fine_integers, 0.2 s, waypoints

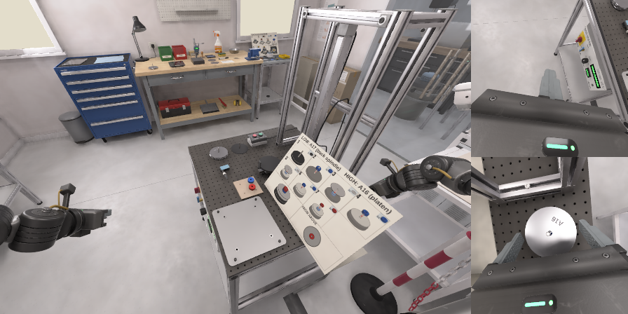R 513 -668 852, 47 12 -88, 25 -97 -1, 110. L 557 329 942, 65 -16 -74, -24 -97 0, 0. Base. Camera 133 -18 1478, 74 -16 -65, -21 -98 0
51325,-66776,85203,-29566,-3690,-7572,11000,55743,32916,94212,28371,-3440,10924,0,0,0,0

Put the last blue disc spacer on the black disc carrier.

50753,-66631,94428,-29599,-3710,-7587,7000,55721,32934,94243,28367,-3439,10929,0,3,0,-5
